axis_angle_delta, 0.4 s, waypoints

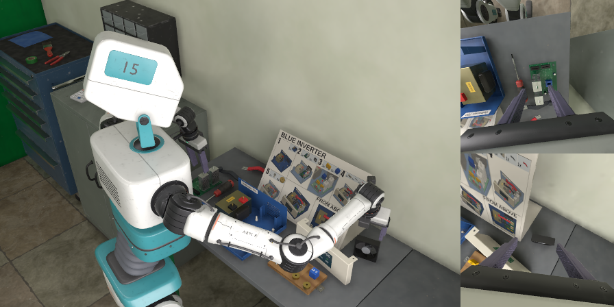R 628 -379 143, 31 25 -92, 54 -84 -5, 104. L 377 271 128, 19 4 -98, -18 98 0, 58. Base. Camera -339 -1123 1285, 43 69 -58, 84 -55 -4

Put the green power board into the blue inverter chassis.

right position: 1.6 -0.7 -2.7; rotation: -0.66 0.10 -0.74 5.0
left position: 0.0 0.0 0.0
base: 0.0 0.0 0.0
